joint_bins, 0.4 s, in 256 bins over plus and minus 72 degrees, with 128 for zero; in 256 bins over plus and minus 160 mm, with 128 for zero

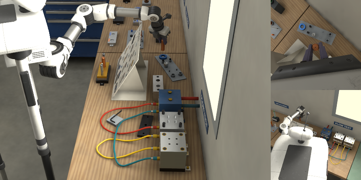R joints -54 111 93 82 91 78 -64, 879 165 225, 35 23 -91, 56 -83 1, 22. Torso joints 662. Base. Camera 157 -1522 1230, 25 77 -59, 95 -32 -1

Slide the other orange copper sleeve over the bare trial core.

115 130 102 140 127 155 114 1 127 128 128 128
